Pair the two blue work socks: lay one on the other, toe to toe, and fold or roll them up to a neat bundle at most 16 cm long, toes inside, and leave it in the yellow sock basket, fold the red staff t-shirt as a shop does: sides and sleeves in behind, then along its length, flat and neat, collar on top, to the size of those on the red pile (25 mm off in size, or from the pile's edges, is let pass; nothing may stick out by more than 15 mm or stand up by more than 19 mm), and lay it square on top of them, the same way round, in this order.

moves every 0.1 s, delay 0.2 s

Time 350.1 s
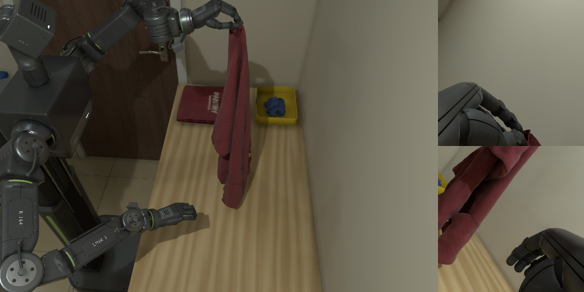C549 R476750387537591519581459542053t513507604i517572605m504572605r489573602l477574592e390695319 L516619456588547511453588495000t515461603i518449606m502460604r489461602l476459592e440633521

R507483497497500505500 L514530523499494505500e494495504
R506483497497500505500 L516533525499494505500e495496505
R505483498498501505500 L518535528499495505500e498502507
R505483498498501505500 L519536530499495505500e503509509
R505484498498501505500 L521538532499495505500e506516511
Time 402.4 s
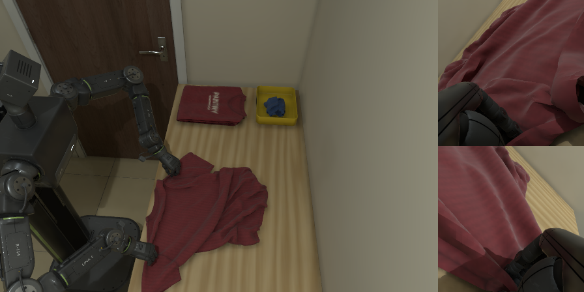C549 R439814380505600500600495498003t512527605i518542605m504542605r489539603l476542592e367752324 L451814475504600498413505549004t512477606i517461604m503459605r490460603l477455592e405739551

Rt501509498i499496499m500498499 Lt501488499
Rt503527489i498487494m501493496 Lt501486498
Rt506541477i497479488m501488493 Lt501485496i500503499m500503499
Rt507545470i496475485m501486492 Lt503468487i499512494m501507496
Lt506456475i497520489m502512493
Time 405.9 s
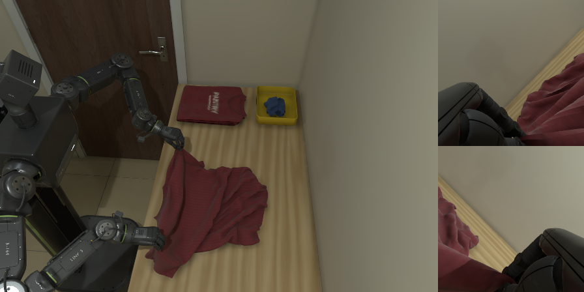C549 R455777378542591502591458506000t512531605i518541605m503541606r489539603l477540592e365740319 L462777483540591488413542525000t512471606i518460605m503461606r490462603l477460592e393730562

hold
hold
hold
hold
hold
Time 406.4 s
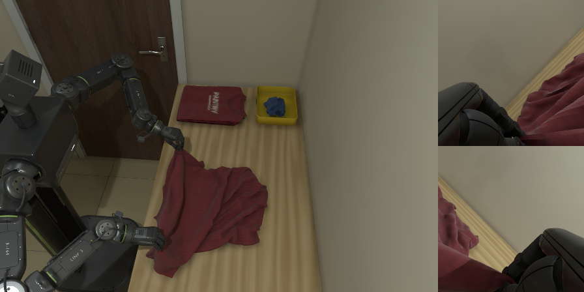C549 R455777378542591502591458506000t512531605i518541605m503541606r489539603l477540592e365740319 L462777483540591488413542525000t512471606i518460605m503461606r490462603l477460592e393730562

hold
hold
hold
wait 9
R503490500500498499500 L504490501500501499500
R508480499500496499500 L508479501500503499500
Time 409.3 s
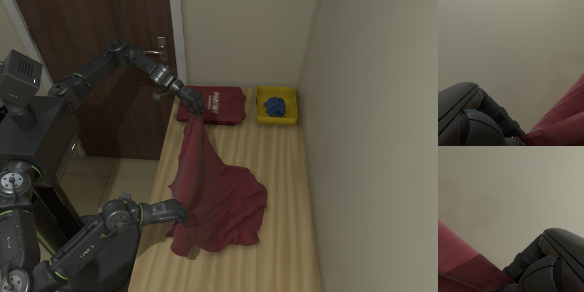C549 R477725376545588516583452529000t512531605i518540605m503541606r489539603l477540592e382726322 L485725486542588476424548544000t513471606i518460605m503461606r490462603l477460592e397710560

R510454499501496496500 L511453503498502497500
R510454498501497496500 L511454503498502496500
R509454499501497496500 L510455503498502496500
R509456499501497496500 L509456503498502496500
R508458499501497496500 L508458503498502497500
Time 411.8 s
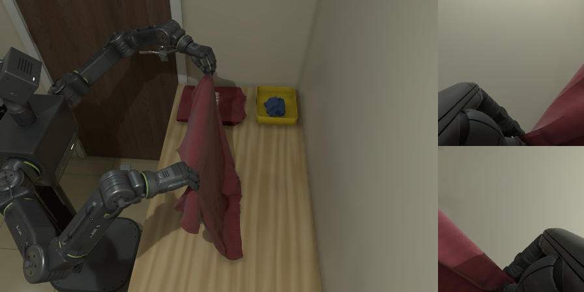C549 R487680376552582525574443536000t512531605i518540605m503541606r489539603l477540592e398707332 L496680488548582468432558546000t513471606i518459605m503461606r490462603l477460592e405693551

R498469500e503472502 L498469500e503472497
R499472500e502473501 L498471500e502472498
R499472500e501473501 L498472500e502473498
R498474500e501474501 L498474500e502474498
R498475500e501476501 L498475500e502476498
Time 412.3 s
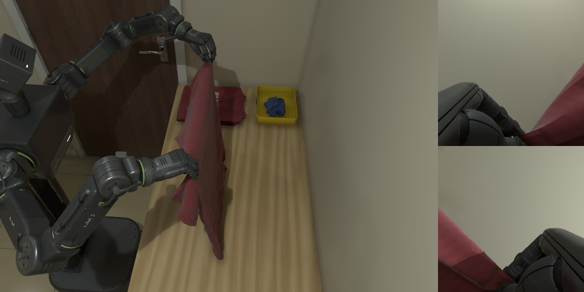C549 R487667376552582525574443536000t512531605i518540605m503541606r489539603l477540592e398695332 L496668488548582468432557546000t513471606i518459605m503461606r490462603l477460592e405681550

R498476500e501477501 L499476500e502477498
R498476500e502477501 L499476500e502477498
R498476500e502477501 L498476500e502477499
R498475500e501476501 L498475500e502475499
R498474500e501474501 L498474500e502474499
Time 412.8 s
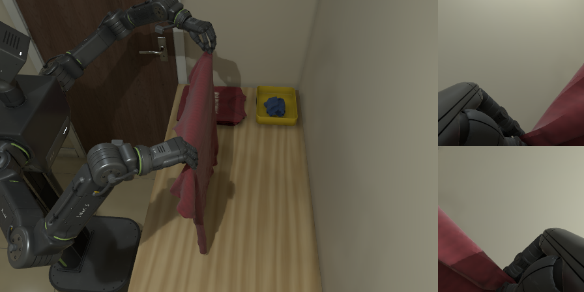C549 R487657376552582525574443536000t512531605i518541605m503541606r489539603l477540592e398685332 L496657488548582468432558546000t513471606i518459605m503461606r490462603l477460592e405671550

R498472500e501473501 L498472501e502473498
R498473500e502474501 L498473501e502474498
R498474500e502475501 L498474500e502475498
R498475500e502476501 L498475500e502475498
R498476500e501476501 L498476500e502476499
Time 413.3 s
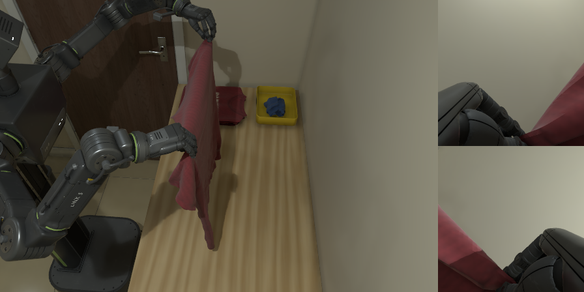C549 R487646376552582525574443536000t512531605i518541605m503541606r489539603l477540592e398674332 L496647488548582468432558546000t513471606i518459605m503461606r490462603l477460592e405660550

R498477500e501477500 L498477500e501476499
R498480500e500479500 L498481500e501478500
R498486500e500485500 L498486500e501484500
hold
R499497500
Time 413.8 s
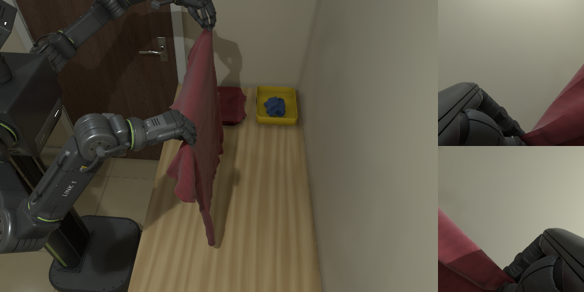C549 R487637376552582525574443536000t512531605i518541605m503541606r489539603l477540592e398665332 L495638488548582468432558546000t513471606i518459605m503461606r490462603l477460592e405651551

hold
hold
hold
hold
hold
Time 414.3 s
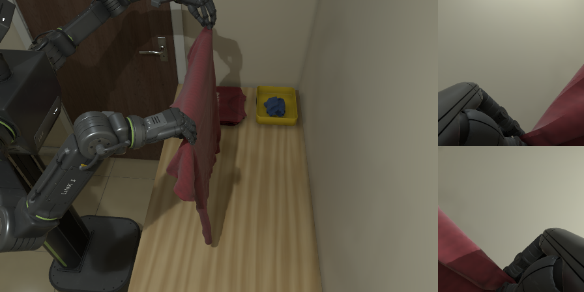C549 R487637376552582525574443536000t512531605i518541605m503541606r489539603l477540592e398665332 L496638488548582468432558546000t513471606i518459605m503461606r490462603l477460592e405650551

hold
hold
hold
hold
hold
hold
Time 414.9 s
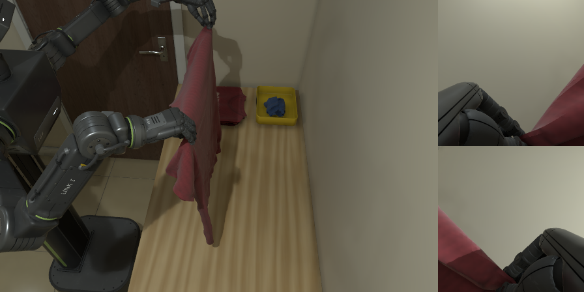C549 R487637376552582525574443536000t512531605i518541605m503541606r489539603l477540592e398665332 L496637488548582468432558546000t513471606i518459605m503461606r490462603l477460592e405650551

hold
hold
hold
hold
hold
hold
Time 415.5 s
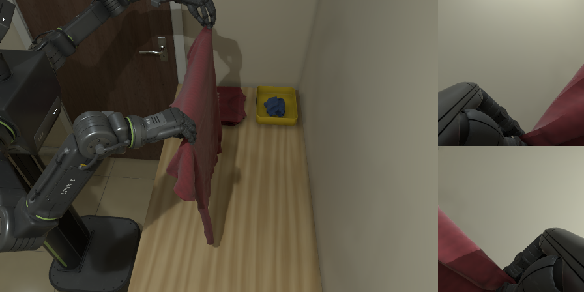C549 R487637376552582525574443536000t512531605i518541605m503541606r489539603l477540592e398665332 L496637488548582468432558546000t513471606i518459605m503461606r490462603l477460592e405650551

hold
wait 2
R494500505500501500500 L501500502
R489502511500502501500 L504502504499500499500
R485503517500503501500 L507503506499501498500
R483503520500504501500 L508504507498501498500
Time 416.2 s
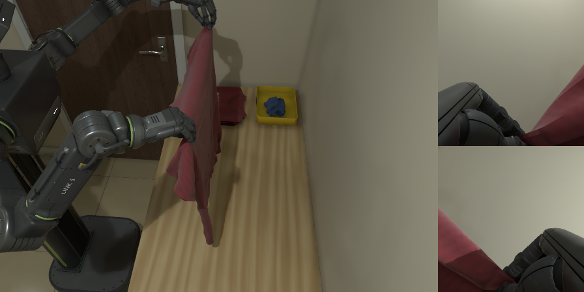C549 R486638378552582524575443535000t512531605i518541605m503541606r489539603l477540592e397665332 L497638489548581467432558546000t513471606i518459605m503461606r490462603l477460592e405650551

R482503523500504501500 L510504508498500497500
R480504525499504501500 L511505508498500497500
R479505527499504501500 L512505508498500497500
R477505528499505502500 L513505508498500497500
R476506529500505502500 L514506509498500497500
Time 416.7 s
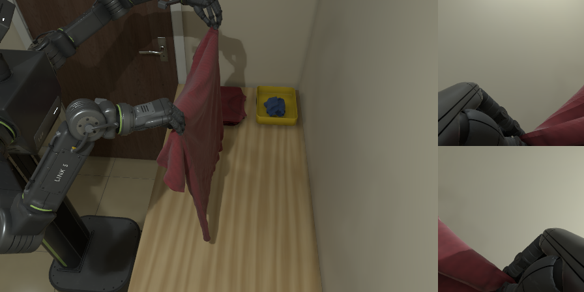C549 R478640388552583520577444530000t512531605i518541605m503541606r489539603l477540592e396665331 L502640492551579465435562544000t513471606i518459605m503461606r490462603l477460592e406653551

R475506531500506502500e502489503 L514506509498500496500
R474506532500506502500e500481503 L515507510498500496500
R473505533500506501500e498477502 L515506510497500496500
R473506533499506502500e499472505 L516506510497500496500
R473506533499506502500e500469508 L516507510497501496500
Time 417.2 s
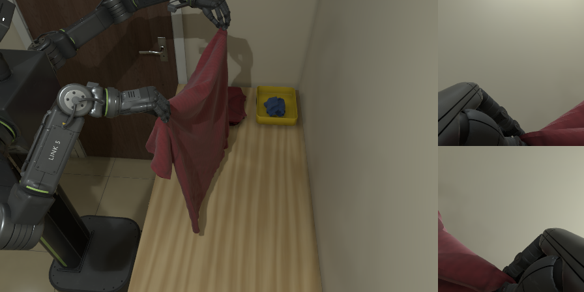C549 R469642400552584515581446524000t512531605i518541605m503541606r489539603l477540592e396660331 L509643496554575462438566543000t513470606i518459605m503461606r490462603l477460592e409656549

R473506534499506502500e502468511 L516507510498501496500
R473507534500506502500e502466514 L516507510498500496500
R473507534500506502500e502464517 L516507510497500496500
R473506533500506502500e502463520 L516507510497500496500
R473506532500506502500e500460523 L515507509497500496500
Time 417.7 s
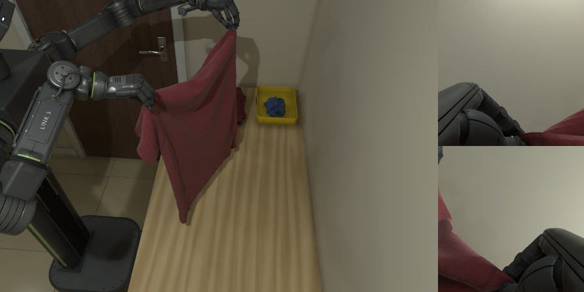C549 R458646414551586510584448516000t512531605i518541605m503541606r489539603l477540592e397646336 L516646500557571459442570541000t513470606i518459605m503461606r490462603l477460592e412660546

R474506531500506502500e496456526 L515507509498500496500
R475506530500506502500e492454529 L514506509498500496500
R476505529500506502500e490454531 L514506509498500496500
R477505527500505502500e489458533 L513505508498500497500
R478504526500505502500e489462533 L512505507498500497500
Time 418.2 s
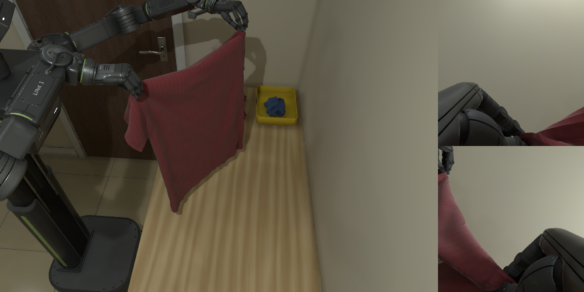C549 R448649427549587506586450509000t512531605i518541605m503541606r489539603l477540592e395627347 L523649504561566456446575539000t513470606i518459605m503461606r490462603l477460592e417664542

R479504523499505502500e489468532 L511505506498500497500
R481504521500504501500e489472531 L510504506
R483504519500504501500e488475529 L509503505499500497500
R485503516500503501500e487478526 L507502503499500498500
R489501510e490485518 L504502502
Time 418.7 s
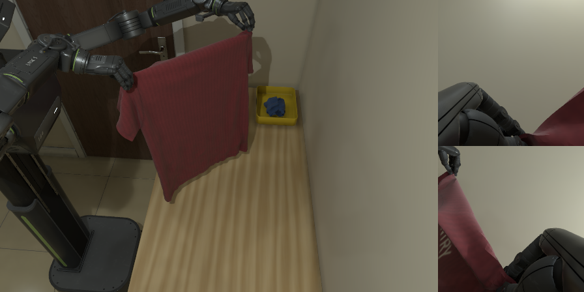C549 R440651438548588502588452503000t512531605i518541605m503541606r489539603l477540592e389613361 L529651508563563454449578537000t513470606i518459605m503461606r490462603l477460592e421666536

R493500504
hold
hold
hold
hold
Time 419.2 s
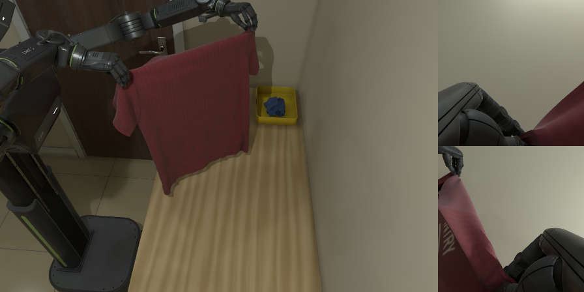C549 R438652440547588501588453502000t512532605i518541605m503541606r489539603l477540592e387609365 L531652508563562454450578537000t513470606i518459605m503461606r490462603l477460592e422666534

hold
B501500498
B503499490
B507497478
B511495465
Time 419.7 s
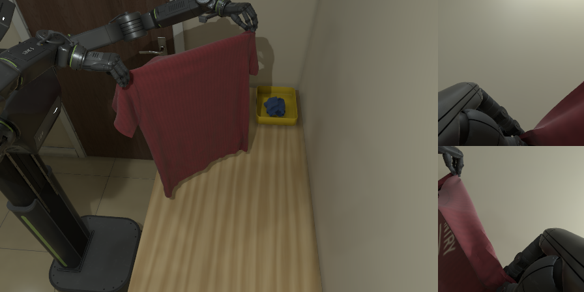C549 R438652440547588500588453501000t512532605i518541605m503541606r489539603l477540592e386609364 L532652507563562453450579537000t513470606i518459605m503461606r490462603l477460592e424666533

B515493454
B518491445
B520490437
B522489430
B523489425
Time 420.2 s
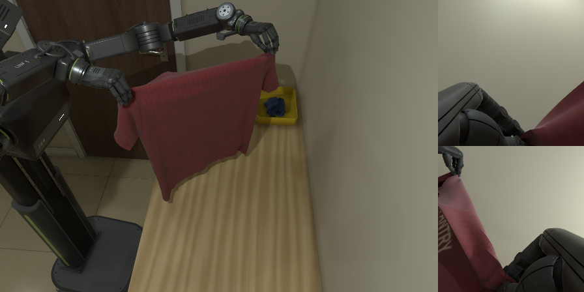C549 R444652412546588491586453482000t512532605i519542605m503541606r489539603l477540592e379609351 L550652458551562441459578547000t513470606i518459605m503461606r490462603l477460592e446666510

B524488423
B524488424
B523489426
B522489430
B520490436
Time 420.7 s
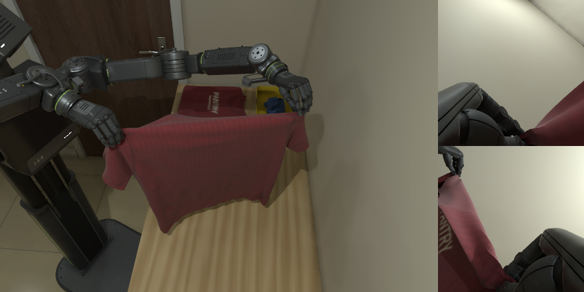C549 R443652378542588479579453461000t512533605i519542605m503541606r489539603l477540592e362609335 L557652395535562430472578556000t513470606i518458605m503461606r490462603l477460592e472666468

B518492445
Rt507541472 B515493454
B511495465
B507497477
B503499489
